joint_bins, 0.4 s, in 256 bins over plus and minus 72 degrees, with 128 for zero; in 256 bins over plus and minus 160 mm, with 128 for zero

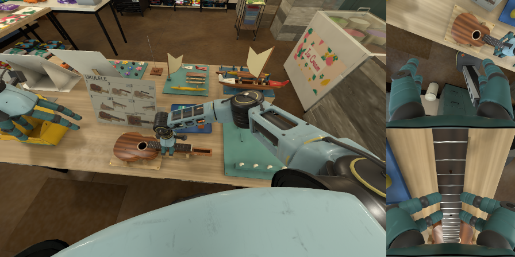R joints 69 8 -103 78 -108 71 96, 422 25 864, -1 0 -100, -94 34 0, 26, tips 19 -21 109, 19 22 109, -19 22 109, -19 -21 109. L joints 106 73 -90 110 -80 103 -52, 423 332 1182, 0 0 -100, 0 -100 0, 112, tips 19 66 131, 19 -66 131, -19 -66 131, -19 66 131. Torso joints 812. Base. Head -15 58. Camera 120 -15 1497, 51 -14 -85, -26 -97 0

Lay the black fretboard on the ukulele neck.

126 126 127 124 127 126 127 26 128 128 128 128 128 128 128 128 128 128 128 128 128 128 128 128 128 128 128 255 128 128 128 128 128 128 128 128 128 128 128 128 128 128 128 128 128 128
